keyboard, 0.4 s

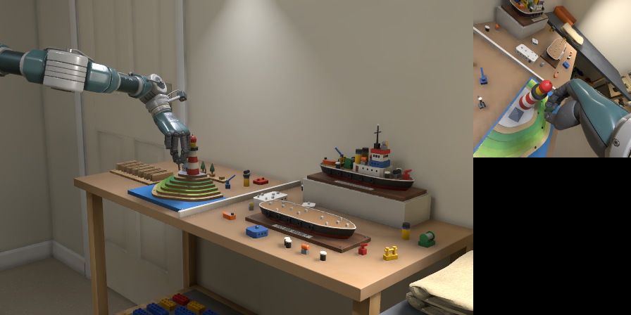R -168 359 1627, 0 100 0, 69 0 -72, 7, tips 15 34 124, 23 55 125, 6 56 125, -10 43 56, -22 42 51. Base. Camera 1279, 0 21 98, 100 0 0

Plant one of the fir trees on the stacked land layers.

> f17 s1 e1 x7
